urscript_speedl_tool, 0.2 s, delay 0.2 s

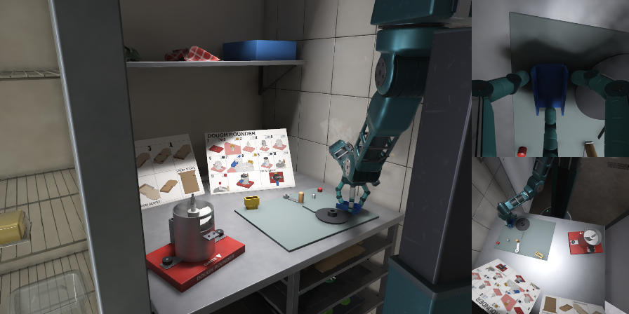R 463 560 1180, 0 100 0, -99 0 -16, 66, tips 0 -42 152, 36 21 152, -36 21 153. Base. Camera 601, 0 29 96, 100 1 0

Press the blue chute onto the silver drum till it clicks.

speedl(in_tool([0.002, 0.000, 0.003, 0.00, 0.00, 0.00]), a=5)
rq_move(141)
set_thumb([0.000, 0.000, 0.000])
set_index([0.000, 0.000, 0.000])
set_middle([0.000, 0.000, 0.000])
set_base([0.000, 0.000, 0.00])
